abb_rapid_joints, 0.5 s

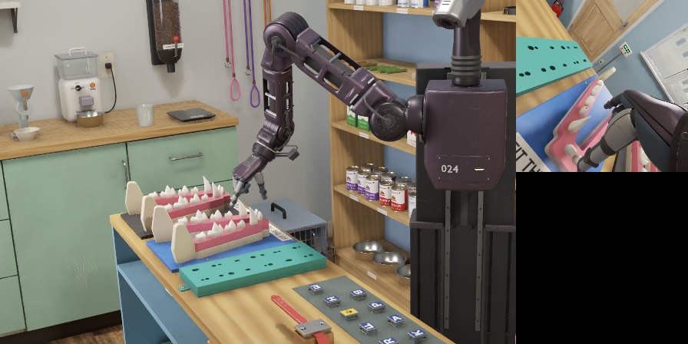R joints 5 133 -119 123 -75 -48 -169, 9 -533 114, -10 -11 -99, 75 -66 0, 61, tips 13 -11 103, 13 89 104, 6 37 62, -8 34 55, -18 32 50. Torso joints 711. Base. Camera 1787 19 712, -92 -27 -27, -27 96 -5
MoveAbsJ [5.3,133.2,-118.9,123.3,-74.9,-47.5,-168.9], vmax, fine, tool0;
g_MoveTo 60.8;
Set_thumb [12.7,-10.5,103.2];
Set_index [12.7,88.8,103.9];
Set_middle [5.6,36.9,61.8];
Set_ring [-7.9,33.5,55.4];
Set_little [-18.3,32.3,50.0];
Set_torso [711.4];
Set_base [0.0,0.0,0.0];

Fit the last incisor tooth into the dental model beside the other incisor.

MoveAbsJ [-22.1,142.2,-106.6,124.4,-73.6,-60.6,-171.3], vmax, fine, tool0;
g_MoveTo 61.0;
Set_thumb [13.1,-10.1,103.5];
Set_index [12.9,88.6,104.0];
Set_middle [5.6,36.9,61.9];
Set_ring [-7.9,33.4,54.7];
Set_little [-18.1,32.8,49.5];
Set_base [-0.1,0.1,0.0];
